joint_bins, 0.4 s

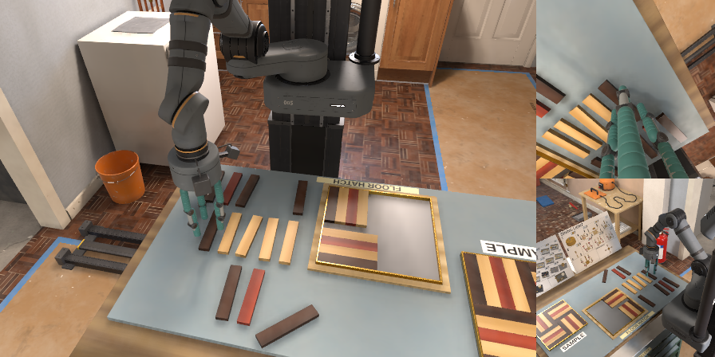R joints 65 -62 41 106 -10 39 -14, 500 -161 40, 0 0 -100, 1 -100 0, 47. Torso joints 821. Base. Camera 1062 117 667, -75 -17 -64, -19 98 -4

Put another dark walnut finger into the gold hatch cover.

128 128 131 128 129 124 129 51 128 128 128 128
